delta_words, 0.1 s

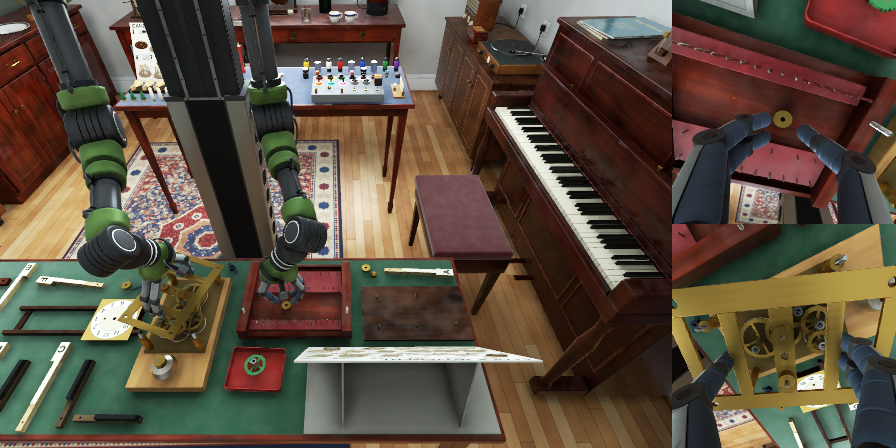R -398 718 493, 0 100 0, -32 0 -95, 109, tips 0 -63 146, 12 64 147, -12 63 147. L -142 787 515, 0 100 0, -98 0 -18, 28, tips 0 23 146, 12 -22 147, -12 -22 147. Base. Camera 1655, -1 71 71, 100 1 0

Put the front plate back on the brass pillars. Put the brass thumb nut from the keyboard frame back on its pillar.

R down 11 ccw 9 close 15t500534501i500473502m500472502 L right 0 close 1t500500500i500500500m500500500 B500500500
